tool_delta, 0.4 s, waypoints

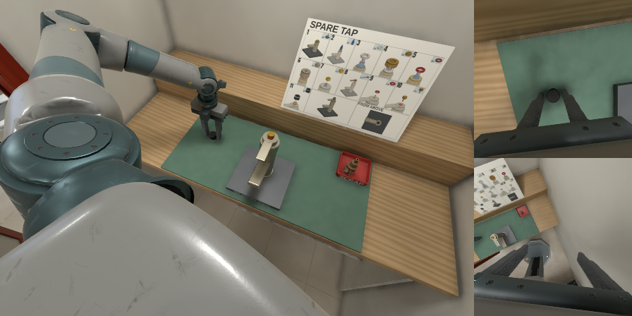R 417 -58 93, 12 99 -7, 54 -12 -83, 128. L -100 694 589, 0 100 0, 91 0 -42, 47. Base. Head 44 56. Camera 718, 0 83 56, 100 0 0

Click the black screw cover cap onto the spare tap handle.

R500500500 L500500500500500500476 B500500500 E499500
